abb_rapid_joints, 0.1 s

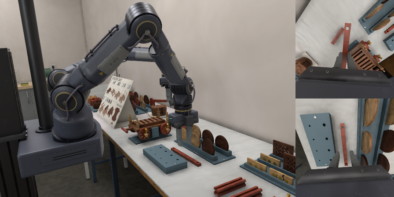R joints 27 42 21 104 -51 45 -62, 455 -277 69, 0 0 -100, 100 2 0, 32. L joints 4 67 50 64 -61 84 -2, 577 36 172, -3 -1 -100, -75 -66 4, 15. Torso joints 563. Base. Camera -44 -1048 440, 41 89 -20, 90 -43 -8
T_ROB_R: MoveAbsJ [26.9,42.0,21.0,104.0,-51.4,44.7,-62.4], vmax, fine, tool0;
T_ROB_R: g_MoveTo 32.4;
T_ROB_L: MoveAbsJ [3.8,66.8,49.9,63.6,-61.3,84.1,-1.8], vmax, fine, tool0;
T_ROB_L: g_MoveTo 14.7;
Set_torso [563.1];
Set_base [0.0,0.0,0.0];

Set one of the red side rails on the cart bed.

T_ROB_L: MoveAbsJ [6.5,62.9,50.8,72.4,-60.6,82.4,12.5], vmax, fine, tool0;
T_ROB_L: g_MoveTo 0.0;
Set_base [0.2,0.0,0.0];
